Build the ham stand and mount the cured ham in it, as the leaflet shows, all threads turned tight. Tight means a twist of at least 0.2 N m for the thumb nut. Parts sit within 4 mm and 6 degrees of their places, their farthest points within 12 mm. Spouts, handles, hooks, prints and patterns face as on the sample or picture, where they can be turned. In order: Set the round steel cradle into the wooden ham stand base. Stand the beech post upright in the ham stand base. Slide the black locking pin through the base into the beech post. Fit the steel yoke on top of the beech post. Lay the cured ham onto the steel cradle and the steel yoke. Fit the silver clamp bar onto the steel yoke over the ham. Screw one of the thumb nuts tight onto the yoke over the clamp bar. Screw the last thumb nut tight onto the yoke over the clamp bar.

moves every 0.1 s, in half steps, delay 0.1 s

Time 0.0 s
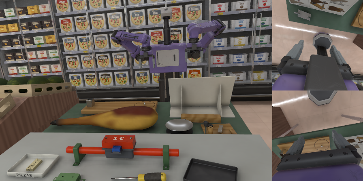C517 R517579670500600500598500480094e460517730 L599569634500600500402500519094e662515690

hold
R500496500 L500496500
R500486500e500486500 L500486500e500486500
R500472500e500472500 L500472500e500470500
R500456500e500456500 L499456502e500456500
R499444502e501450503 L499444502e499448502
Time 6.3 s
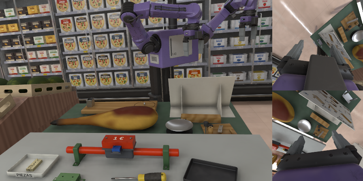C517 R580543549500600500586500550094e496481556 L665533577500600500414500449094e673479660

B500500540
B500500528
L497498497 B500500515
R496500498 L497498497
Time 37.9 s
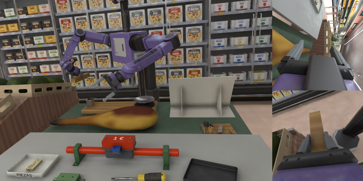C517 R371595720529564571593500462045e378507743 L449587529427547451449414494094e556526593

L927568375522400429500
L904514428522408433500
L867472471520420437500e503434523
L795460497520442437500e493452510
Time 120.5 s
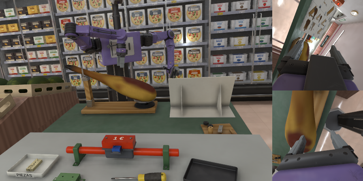C517 R471567645487599494464501593085e403497621 L577605696509503400535406500094e569528792

B474498582
B476498579
B477498575
B478498569
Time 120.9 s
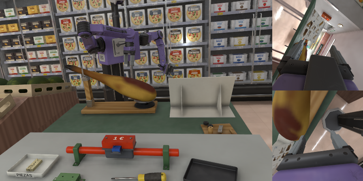C517 R484567657489599492445501584085e419497620 L576605730530503405534406508094e552528818

B480498563
B483499556
B485499548
R499500497 L500500496 B487499541
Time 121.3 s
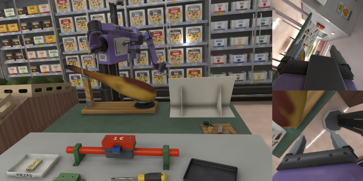C517 R492567671490599490430501572085e436497622 L569605760547503412532406514094e529528842

B490499533
R499500497 B493499524
L502500496 B496499514
R500502496 B499499505
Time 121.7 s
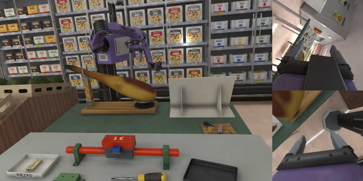C517 R496567679491599489423501564085e444497624 L564605774556503417530406517094e515528852

B506499500
B515499499
B525499500
B534500501
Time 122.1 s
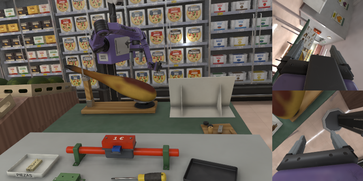C517 R497567676492599489423501564085e448497621 L566604772556502417530406517094e520528849

B542500502
B550500500
B556500497
B562500497
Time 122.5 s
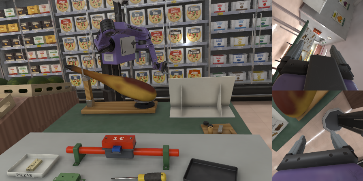C517 R512567665492599489424501565085e463497609 L581605760555503417530406517094e536528836

L502500496 B566500496
B570500495
B572500495
B572500495
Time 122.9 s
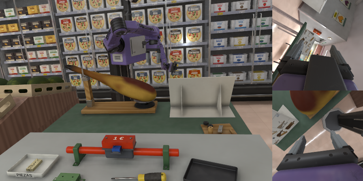C517 R530567648491599489425501566085e478497595 L600605743554503416531406517094e554528822

B571500494
B570499494
B567500494
B562500496
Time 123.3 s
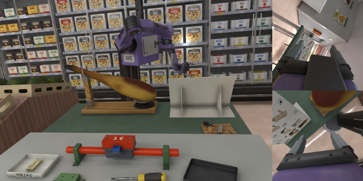C517 R553567628491599489426501567085e499497576 L624605721553503415531406516094e579528802

B556500496
B549500495
B542500496
B533500497
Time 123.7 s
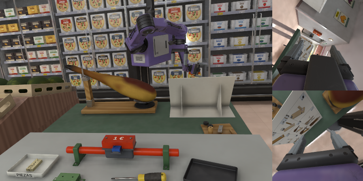C517 R572568610491599489427500568085e519497558 L645605702552503414531406516094e602528782

R497498503 B524500497
B515500498
hold
hold
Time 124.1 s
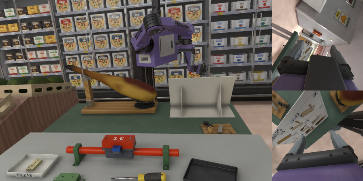C517 R578568604491599490427500568085e524497553 L652605696551503414531406515094e607528777

hold
hold
hold
hold
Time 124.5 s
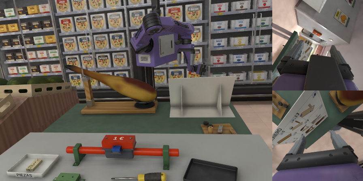C517 R578567605491599489427501568085e524497553 L651605696551503414531406516094e607528777

hold
hold
R498500499
R501500483
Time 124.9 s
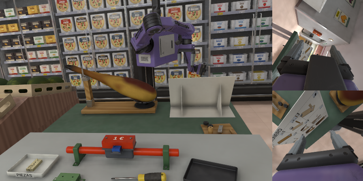C517 R578567604491599489427501568085e524497553 L651605696551503414531406515094e607528777

R501502461500498500500
R502502429500496500500
R503504401502494501500
R504506382502492501500
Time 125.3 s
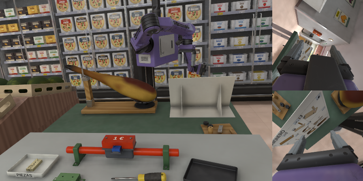C517 R578568599491599489426501568085e520497552 L652605696551503414531406515094e607528777

R506510374500492500500
R510514374500490500500
R512520375500490500500
R515528378498488499500
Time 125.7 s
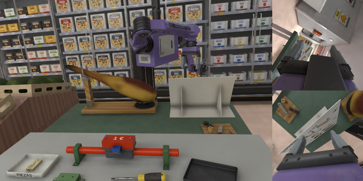C517 R580569574491599490423499563085e507501548 L651605696551503414531406515094e607528777

R519536380498488499460
R523548386497488501460
R527558390497488501460
R530572398496488498482
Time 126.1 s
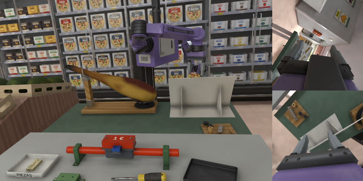C517 R583576553492599490418499558044e507505547 L651605696551503414531406515094e607528777

R534580406496486498500
R536588415494488498500
R537594422494488498500
R537598424494488498500
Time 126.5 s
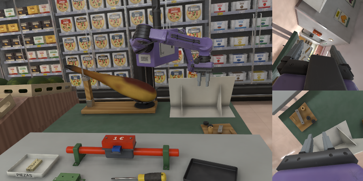C517 R588589538493599488415500552033e512510546 L651605696551503414531406515094e607528777

R536600426494490498500
R536600426494490498500
R534598425494492498500
R533596423493492497500
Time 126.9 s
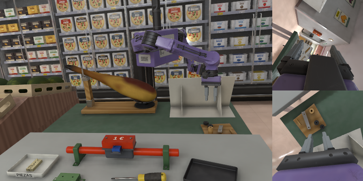C517 R595606525494599485412502547033e521520545 L651605696551503414531406515094e607528777

R531590426493492497500
R526572439
R520552458497496497500
R511528479
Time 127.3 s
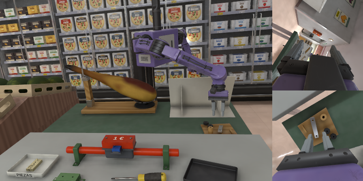C517 R600623511495598482410504542033e533534549 L651605696551503414531406515094e607528777

R505512493
hold
hold
hold
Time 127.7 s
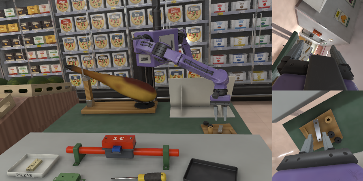C517 R601626509497598481409505542033e534535549 L651605696551503414531406515094e607528777

hold
hold
R501508498
R501518498
R502534496
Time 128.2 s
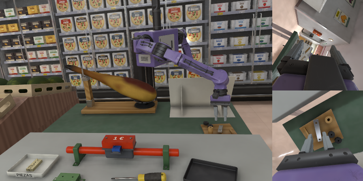C517 R601626509497598481409505542033e534535549 L651605696551503414531406515094e607528777

R500544496
R499548493
R499544493
R499534493
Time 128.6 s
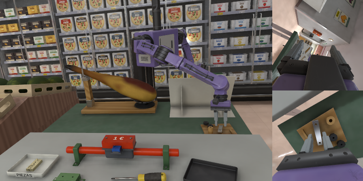C517 R601634508497598481409505542033e536540551 L651605696551503414531406515094e607528777

R498524495
R501512498
hold
R500500500
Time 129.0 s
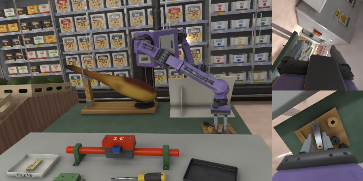C517 R601638507497598481409505542033e538544553 L651605696551503414531406515094e607528777

R498500499499500502467
hold
R500500500
hold
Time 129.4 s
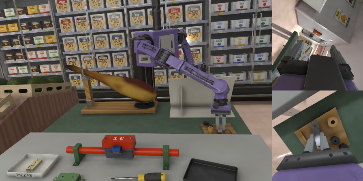C517 R601638507496598481409504542019e538544553 L651605696551503414531406515094e607528777

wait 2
R500488500 L510482498
R500476500 L519462495
R502452501 L537430490
R506434507500498500500 L549408488
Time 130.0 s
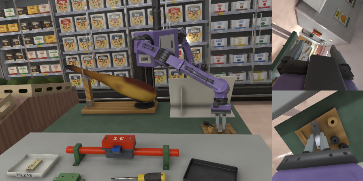C517 R601636507496598481409504542019e537542552 L654601695551503414531406515094e605524778

R516412518501494498500 L556390485
R526400531500492500500 L561386485e455444503
R537392542500488500500 L562384483e459452500
R542390548500488500500 L563384485
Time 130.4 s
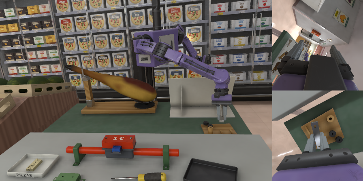C517 R603623510497598481408505539019e535534550 L663584693551503414532406515094e599516778

R544388549500486500500 L561384485
R544388549500486500500 L558388486
R544388549502486501500 L547408485
R546390550502488501500 L536432491
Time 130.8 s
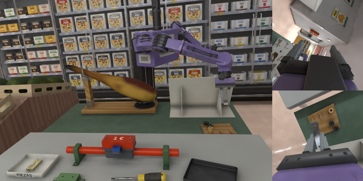C517 R612600519499598480405505530019e535519551 L675561690551504414532406515094e594506776

R546390550500488500500 L519462495
R545390552500488500500
R543390551500486500500
R541394548500488500500
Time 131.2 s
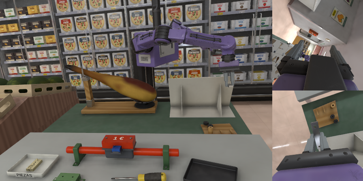C517 R619583527500598480403505524019e538512554 L678555689551503414532406515094e594505776

R534414538500490500500
R523440527500494500500 L500500500
R512468512
R505486504500498500500
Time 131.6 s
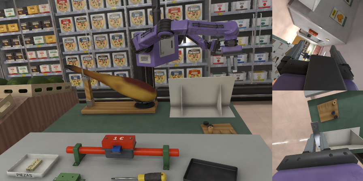C517 R626567535501598480402505517019e542505558 L678555689551503414531406515094e594505776

hold
hold
hold
R500500500
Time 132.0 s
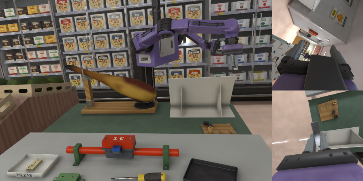C517 R626565535502598481402505517019e543504559 L678555689551503414531406515094e594505776

B497500494
B493500483
B487500468
R492496499 B482501456
